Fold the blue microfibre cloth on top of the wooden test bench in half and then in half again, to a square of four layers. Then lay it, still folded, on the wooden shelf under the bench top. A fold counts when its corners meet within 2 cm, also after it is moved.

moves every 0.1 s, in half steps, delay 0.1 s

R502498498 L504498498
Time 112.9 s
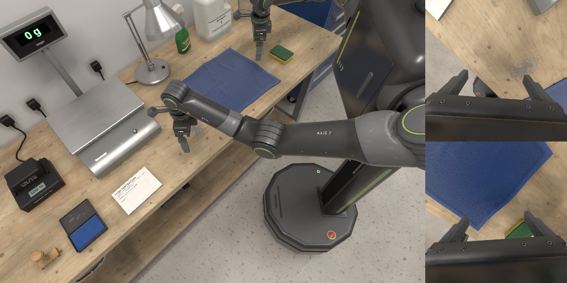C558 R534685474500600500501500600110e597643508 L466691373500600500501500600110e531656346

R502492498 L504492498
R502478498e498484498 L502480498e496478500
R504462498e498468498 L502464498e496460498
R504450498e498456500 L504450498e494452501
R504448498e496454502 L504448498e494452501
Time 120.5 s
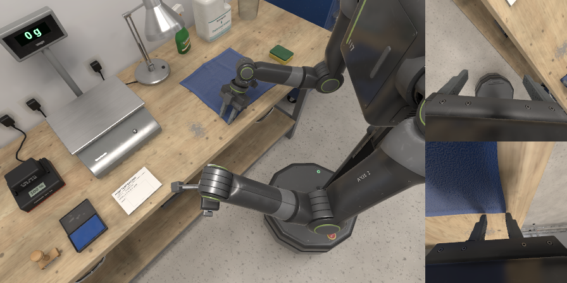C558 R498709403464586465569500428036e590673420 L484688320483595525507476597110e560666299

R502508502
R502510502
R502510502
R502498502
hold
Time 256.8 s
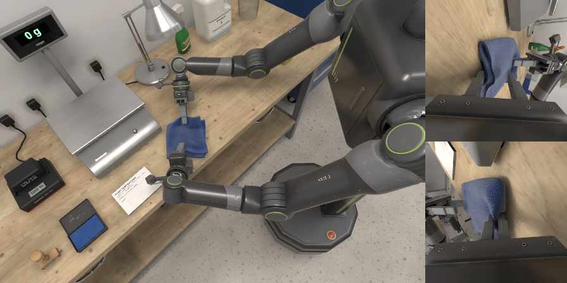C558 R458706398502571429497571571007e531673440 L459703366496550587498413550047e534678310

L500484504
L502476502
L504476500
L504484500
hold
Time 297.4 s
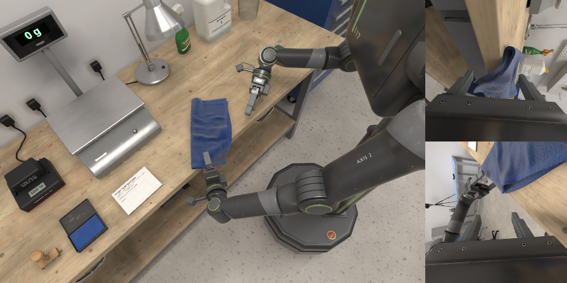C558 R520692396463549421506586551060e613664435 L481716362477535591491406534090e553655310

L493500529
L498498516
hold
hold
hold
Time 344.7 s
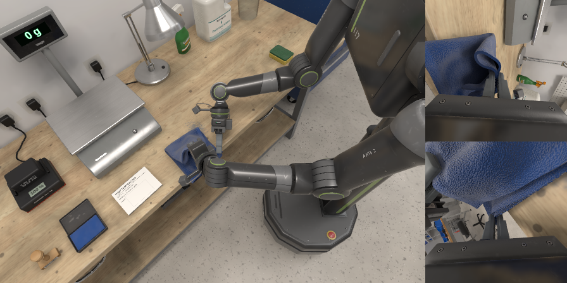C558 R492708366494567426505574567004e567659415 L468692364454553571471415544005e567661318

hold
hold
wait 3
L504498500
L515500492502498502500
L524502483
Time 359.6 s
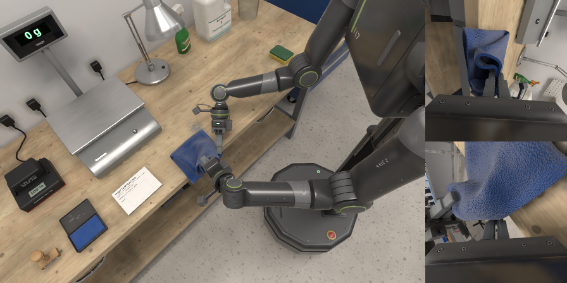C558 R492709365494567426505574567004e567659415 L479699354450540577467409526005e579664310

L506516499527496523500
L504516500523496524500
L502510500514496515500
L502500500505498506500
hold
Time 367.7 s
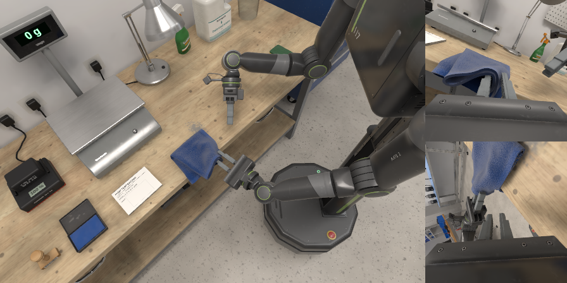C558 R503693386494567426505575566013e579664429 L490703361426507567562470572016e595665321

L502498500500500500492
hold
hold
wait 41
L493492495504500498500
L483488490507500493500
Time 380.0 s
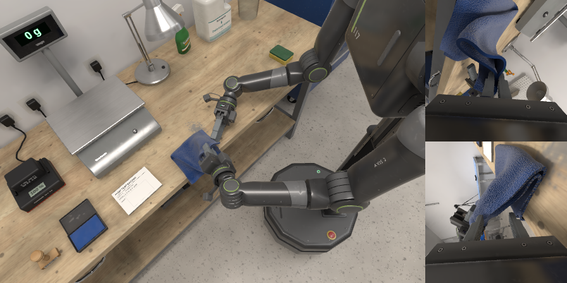C558 R488697371467529410511596527050e578663424 L483689362463530588434425498007e576663311

R497480494500500500540
R497478488500500500540
R498480482500500500540
R495484474
R495490468
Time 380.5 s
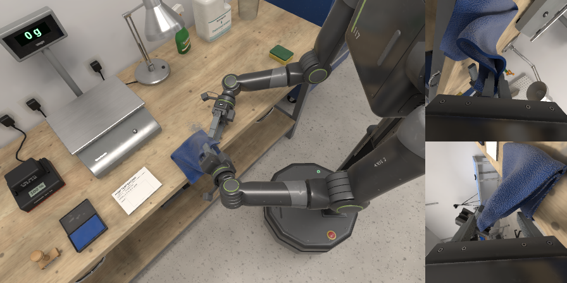C558 R487692367467530410511596528100e577663421 L483689362463530588434425498007e576663311

R495494470
R495496476
R496494482
R499494488
R501498494
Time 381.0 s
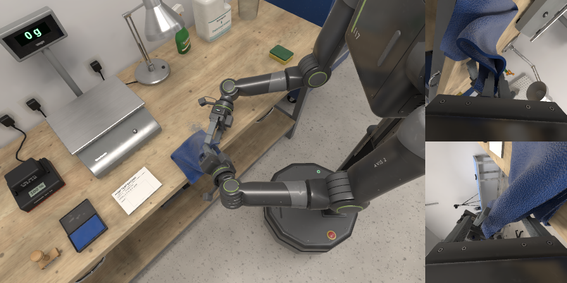C558 R485691361467530410511596528100e575662416 L483689362463530588434425498007e576663311

hold
hold
R502498502
R502492502
R502482504500500502500
R505476506500500502494
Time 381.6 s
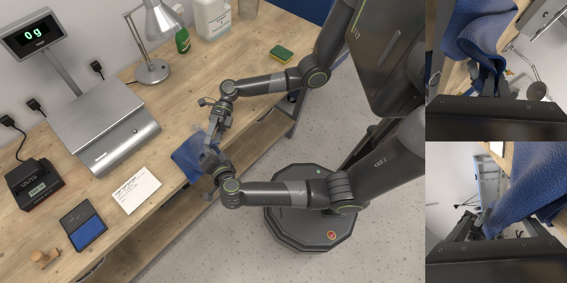C558 R485689361467530410510596528100e576662416 L483689362463530588434425498007e576663311

R505474508
R507476509498500500480
R507482511
R505490512500500500468
R505498512
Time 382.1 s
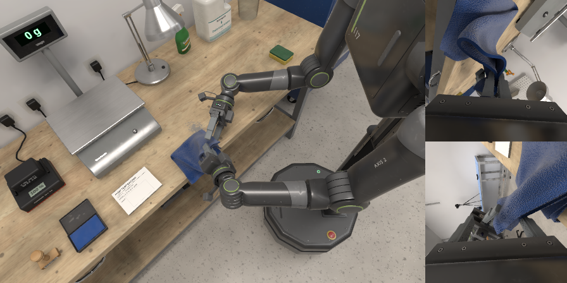C558 R486684363467529410510596527067e577662417 L483689362463530588434425498007e576663311

R505504510500500500481
R505508508
R505510506500500500483
R505510506
R505510506500500500482
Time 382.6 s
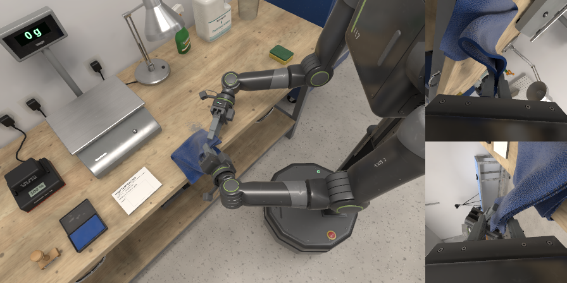C558 R487687365467529410510596527032e578663419 L483689362463530588434425498007e576663311

R505512506
R505514506500500500491
R505514506500500502492
R503514506500500500495
R505516508
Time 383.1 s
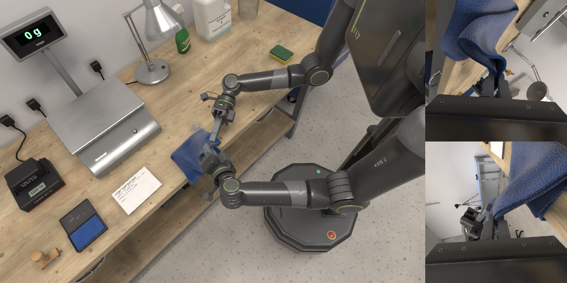C558 R487690366467528410510596527005e578663420 L483690362463531588434425498007e576663311

R505514508502500500500
hold
hold
hold
L502498500500500500500
hold
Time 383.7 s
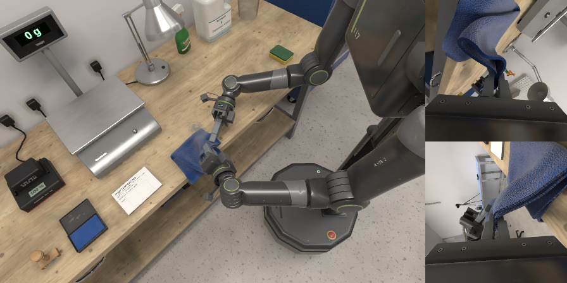C558 R487691366466528410509596526005e578663420 L483691363463532587433425499007e576663311

hold
hold
hold
L502494498502500502519
hold
L502494498500500500500
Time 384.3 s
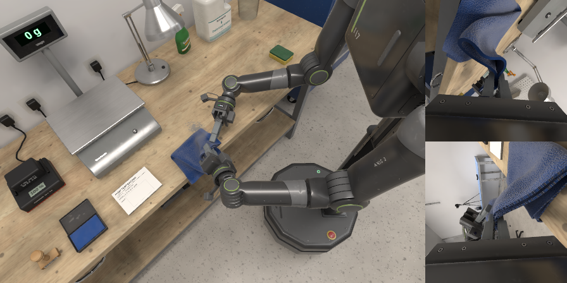C558 R487691367466528410509596526005e578663420 L483691363463531588434425499007e576663311

hold
hold
L502496500
hold
hold
L505492491502500500500
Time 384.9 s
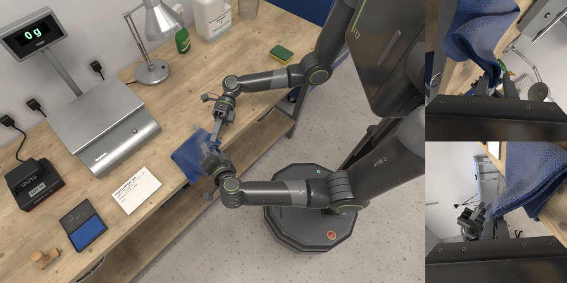C558 R487692367467529410510596527005e578663421 L483690362463531587434425499026e576663311

L511482475502500502500
L518482462502500504514
R502498502500502496500 L522494459501498506500
R501494506499502492500 L524510463501494512500
R499488512498504486500 L525524469502490522500
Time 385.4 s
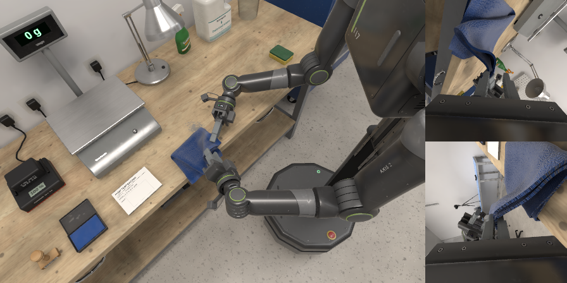C558 R487691368467530411514595527005e578663421 L488690352458527587439421495040e582664305

R496484517496506480500 L523536475501490528500
R494484519496508478500 L520540482501490530500
R492482519495510476500 L515540488501490528500
R490480519493510473500 L511540493499492524500
R488480519493510471500 L510542495496494523500
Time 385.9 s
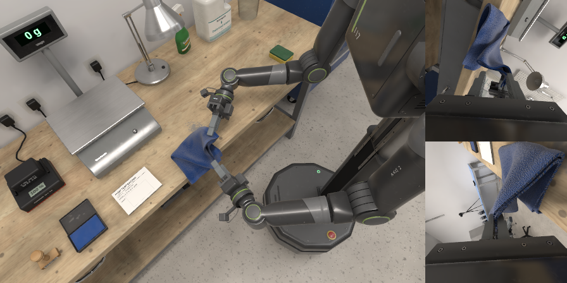C558 R485687373467534412538590520005e576663424 L492701348446514583462408491040e589665304

R486480522493512469500 L508542497498496520500
R484482522493512469500 L504542500498498516500
R486484522493512469500 L500540502496498515500
R486484522493512471500 L495540509498498514500
R486486524495512470500 L490540517497500512500
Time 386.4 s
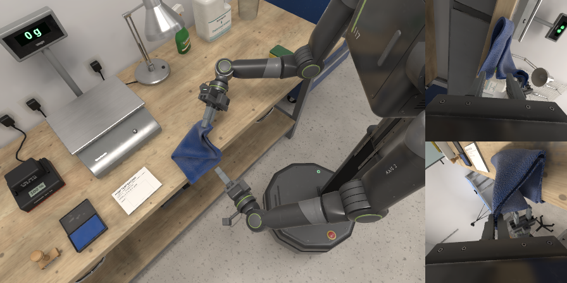C558 R480683379467537413564576509005e572662429 L491713349442507581477403491040e583664306

R490490519495510476500 L488532517497500508500
R495496509499506488500 L493516509
R500498502500502496500
hold
hold
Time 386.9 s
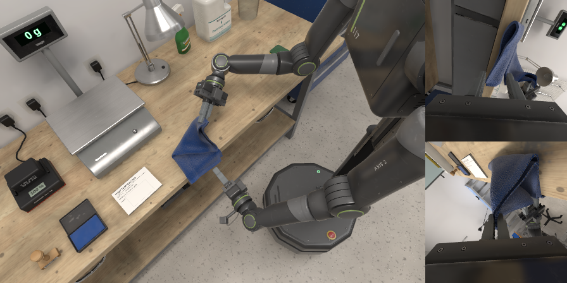C558 R479682381468539414571570505005e570661431 L490716351442506581479402492040e576663307

hold
hold
hold
R498494502498500500500 L509496509502494504534
R497492506496500502500 L518492518503490506500
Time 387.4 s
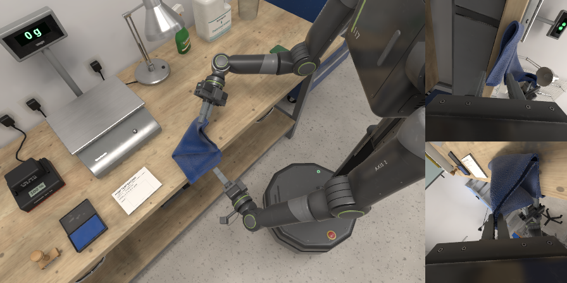C558 R478681381468538413571571505005e570661431 L491716352440504580481402491040e577663308

R495492509 L517488528
R493492509 L508484535
R491494509 L498490540502500500500
R493496509 L488496539
R496496504 L482498534
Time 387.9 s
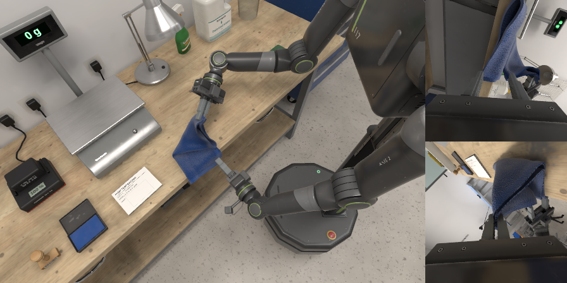C558 R476680383467537413570571504005e567661434 L490714362438503579482402490072e580664315

L481498528
L486496522
L493494513
L498488504
L500482500500500500496
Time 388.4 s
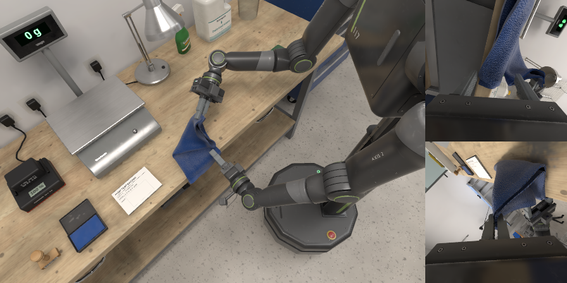C558 R476680383467537413570571504005e567661434 L487712366438503579482402490074e577663317

L502480496503500494500
L503480492511500487490
L505484487516500480500
L504488485521500476494
L504492485523500473500
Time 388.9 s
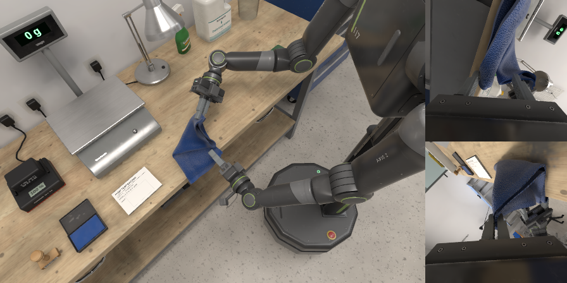C558 R476680383467537413570571504005e567661434 L487709363439503579465409477058e581664316

L505496487523500471496
L505500491523500471500
L505504493523500473496
L503506494523500473500
L502506496523500471500
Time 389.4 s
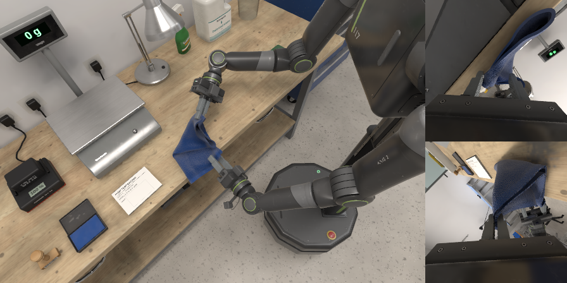C558 R476680383467537413570571504005e567661434 L488709361439502580445426460050e580664314

L502508498523500471500
L502510498521500474500
L502508498521500474500
L502506500520500476500
L502502500511500487500
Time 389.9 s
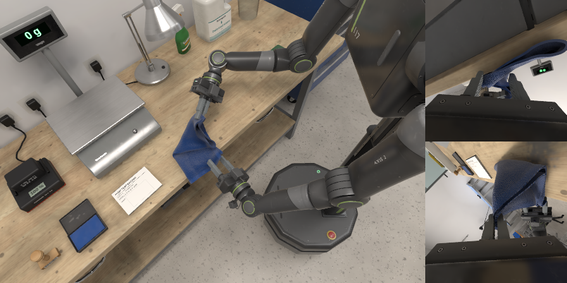C558 R476680383467537413570571504005e567661434 L488712361440502580429453448050e577663314

hold
hold
L504500498491500511512
L505502493484500522520
L507502491479500526500
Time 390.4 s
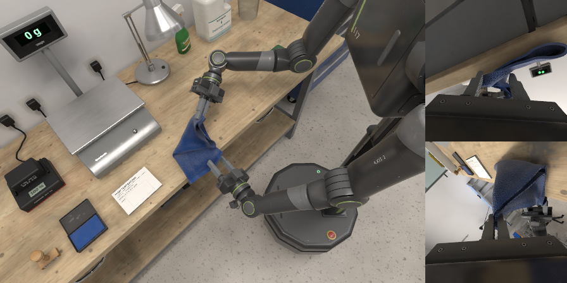C558 R476680383467537413570571504005e567661434 L488713360440502580434443451053e577663313

L507502489477500529526
L507502491477500529500
L507502493477500529505
L508502495477500529500
L506502497477500527500
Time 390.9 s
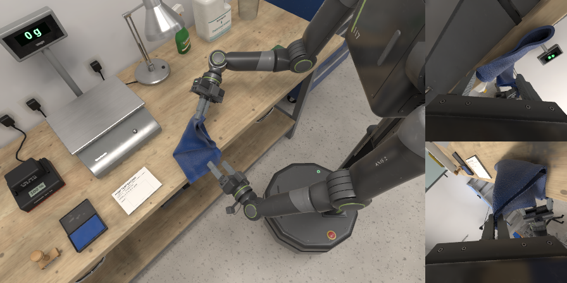C558 R476680383467537413570571504005e567661434 L490714358439503579453418467080e578664312

L506502501477500527500
L509502507479500528500
L507500511479500528500
L505500512479500526500
L505500506486500518500
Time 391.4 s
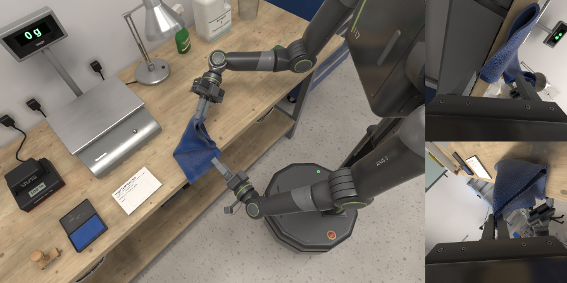C558 R476680383467537413570571504005e567661434 L491715360439503579476404485080e580664314

hold
L502498500
hold
L500498500498500498500
L492498497486504500500
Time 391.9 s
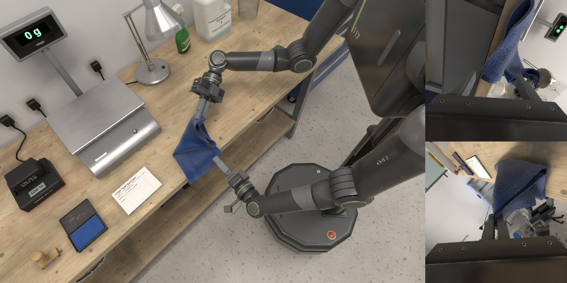C558 R476680383467537413570571504005e567661434 L491715360438504579476404487080e580664314

L483500494474506501500
L475502493466504502500
L472506497462504502500
L472508501462504502500
L476510501466502502500
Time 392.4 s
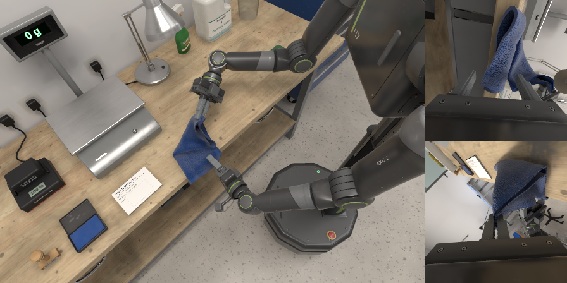C558 R476680383467537413570571504005e567661434 L483716359442530576478405521080e579664314

L484514502480500500500
L492516503
L498516502
L498512502
L498506504
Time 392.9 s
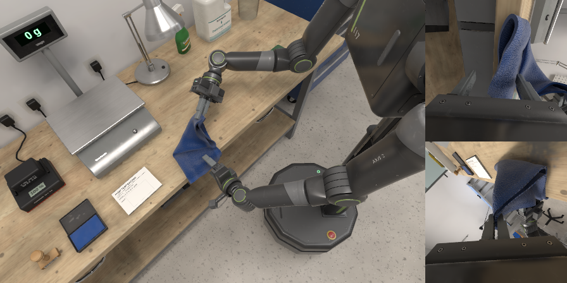C558 R476680383467537413570571504005e567661434 L481720360442534574478406526080e575663315

L497500508
L491498513
L488500515
L488500515
L489498513
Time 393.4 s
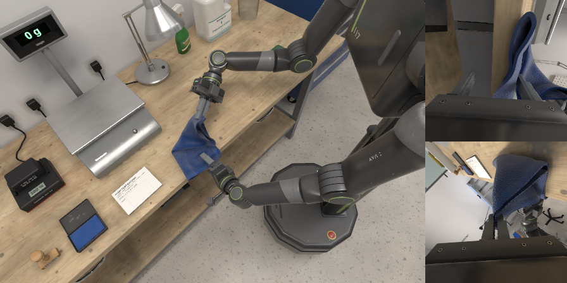C558 R476680383467537413570571504005e567661434 L478721363442534574478406526080e572662317

L493498509
L498498504
L502490500500500502500
L506480499504500504500
L514474498514500502500
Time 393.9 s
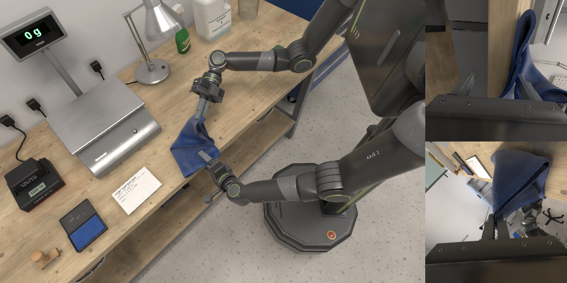C558 R476680383467537413570571504005e567661434 L477719364441532574479405525080e572662317

L524472497524498499500
L536476494530498499500
L543480491534498500500
L545484487536496500500
L543488487534496500500
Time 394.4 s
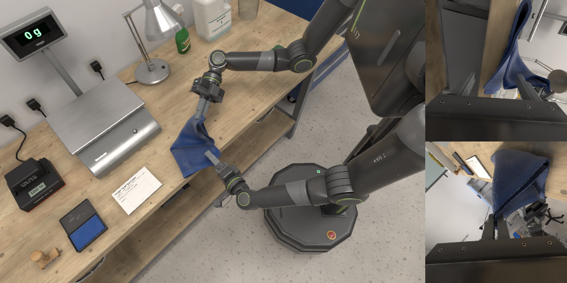C558 R476680383467537413570571504005e567661434 L487713362439508579478403494080e579664315

L527492491520496500500
hold
L500498500502500500500
hold
L502498500
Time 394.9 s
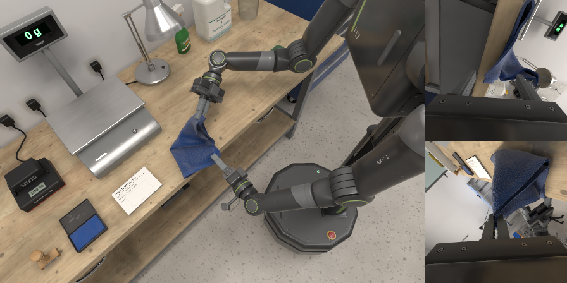C558 R476680383467537413570571504005e567660434 L489712361438504579478403487080e580664315

hold
L502498502500500500482
L498502504506500495500
R502498500 L493504507513500491480
L489504511515500488500
L489502513513500487500
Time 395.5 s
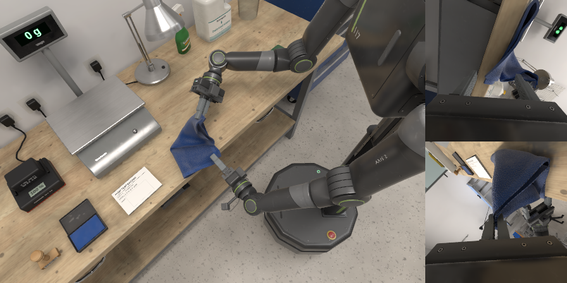C558 R476680383467537413570571504005e567660434 L488713362439502579474405481061e576663315

L491500511510500485500
L493496507510500485500
L496490502511500487500
L500486498513500487500
L504488496514500482500
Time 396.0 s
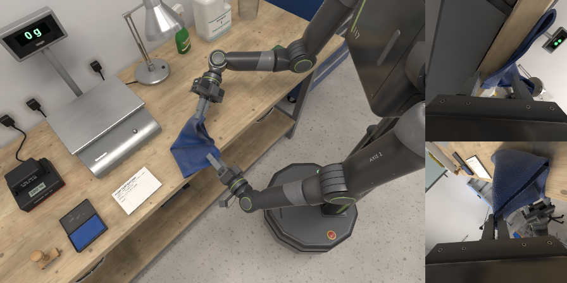C558 R476680383467537413570571504005e567661434 L486712364439501579461412471060e574663316

L503490492516500480496
L503492492516500480500
L505494493516500480500
L506496495514500482500
L504498496512500485500
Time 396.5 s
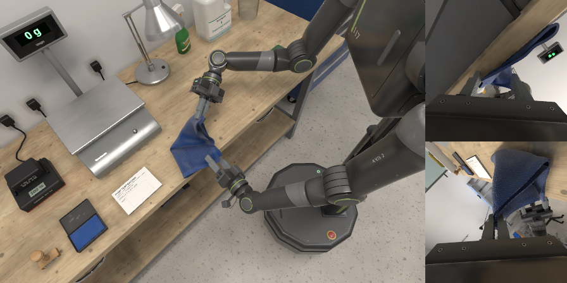C558 R476680383467537413570571504005e567661434 L486711363439501579446427459056e576663315

L502498498
hold
hold
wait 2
L504502504502498500477
L509504505502498498468
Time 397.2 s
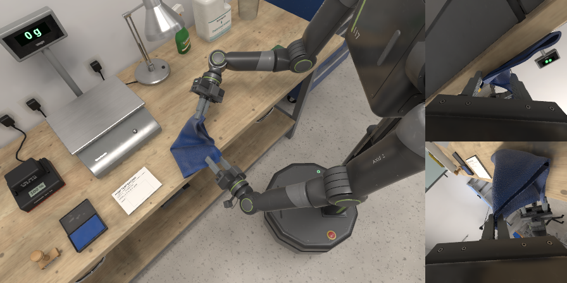C558 R476680383467537413570571504005e567660434 L486711362439501579442431456056e576663315

L511506505
L511506505500500500460
L509502507
L507500507500500500490
L507502505500500500490
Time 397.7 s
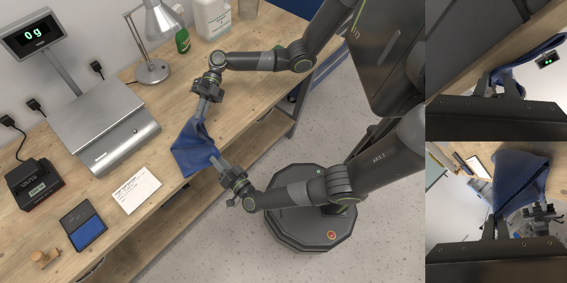C558 R476680383467537413570571504005e567660434 L488712364438501579442432455016e577663316

L506502503500500500492
L509500505500500500491
L509500505500500500490
L506500503500500500494
hold
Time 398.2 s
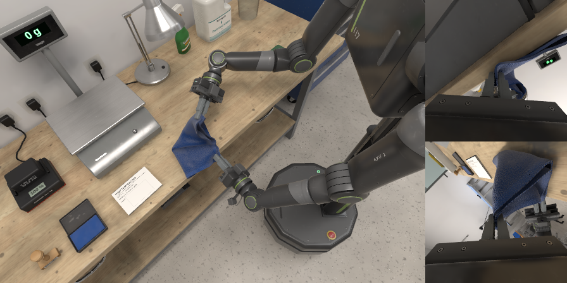C558 R476680383467537413570571504005e567660434 L489713365438501579442432455008e578664317

hold
L502498498500500502492
L502498498500500502492
L502498500500500500495
hold
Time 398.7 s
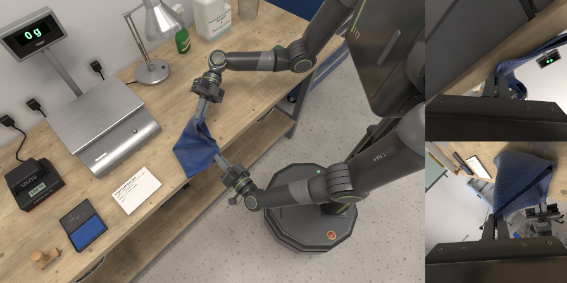C558 R476680383467537413570571504005e567660434 L490713365438501579442432455006e578664317

hold
hold
hold
hold
hold
R499490508 L502482500495502507500
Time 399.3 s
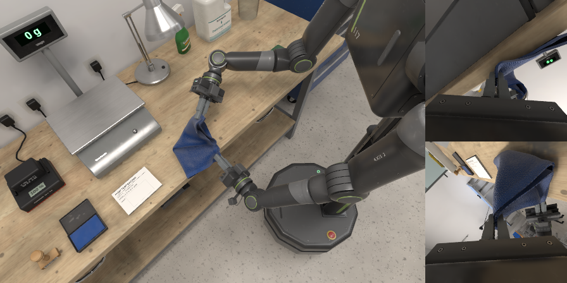C558 R476680383467537413570571504005e567660434 L490713365438501579442432455004e578664317

R494484517 L504466502489502511500
R492480521 L504460504487502513500
R492482523 L505460506487502513500
R493484525 L503460508489502513500
R490484523 L501462508489502511500
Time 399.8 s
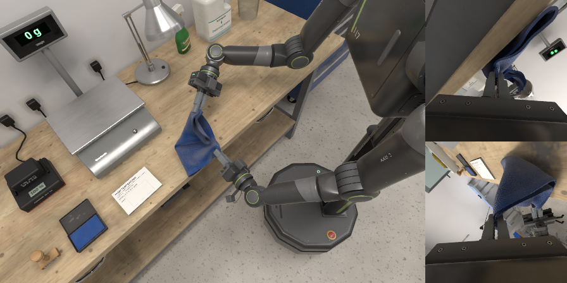C558 R473676389467537413570571504005e565659439 L490704366440503580449422464004e586665319

R490486523 L501462508487502509500
R490486523 L501464508487502509500
R491488527 L499464510489504509500
R491488525 L499466512491504507500
R494492515 L501478508492502505500
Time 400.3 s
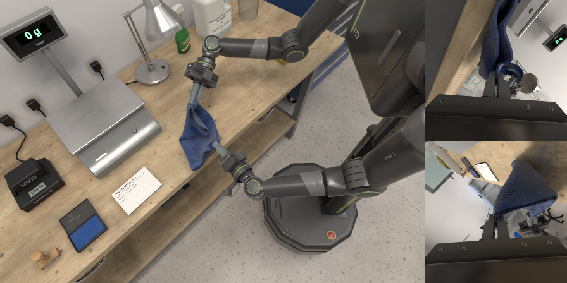C558 R470673396467537413570571504005e561657445 L489694369441507581455414475004e590665322

hold
hold
R504498498
hold
hold
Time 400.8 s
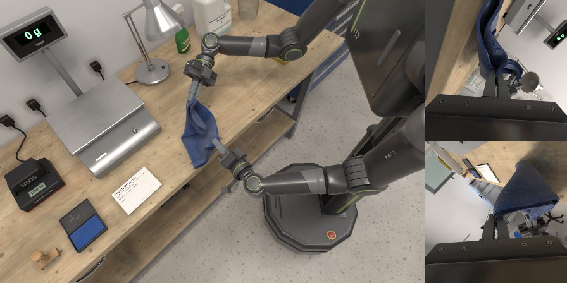C558 R470672397467537413570571504005e561657446 L489693370442508581455414476004e591665322

hold
R504498498
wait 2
R502498498
hold
R508500499 L508504501498500504500
R518502502 L517514506495502509500
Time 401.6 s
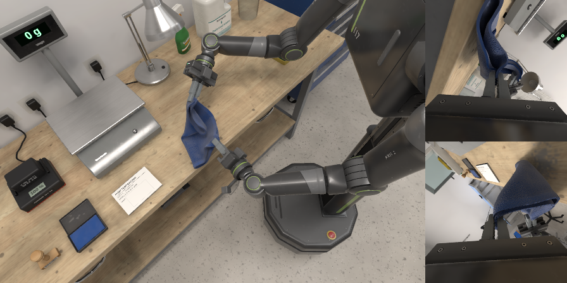C558 R470672396467537413570571504005e562657446 L489693370441508581456414476004e591665322

R527502505 L521520512493504511500
R529504505500498498500 L523522512491502513500
R526506503 L521524512491502513500
R524506501 L519526510491502513500
R526506501 L517526508492502515500
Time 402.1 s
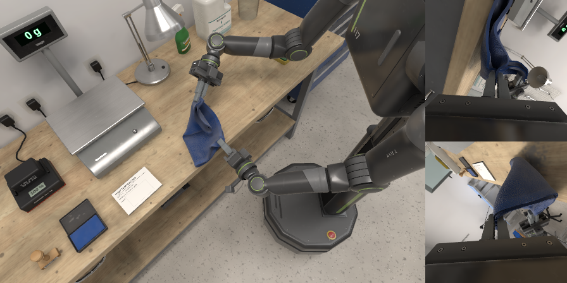C558 R476674397468538413571571505005e567659447 L494700373442507581465408483004e592665324

R524506499 L517526506490502515500
R524508497 L515528506490502517500
R524506497 L515530506490502517500
R524508497 L513530505488502517500
R522510498 L511530505488502517500
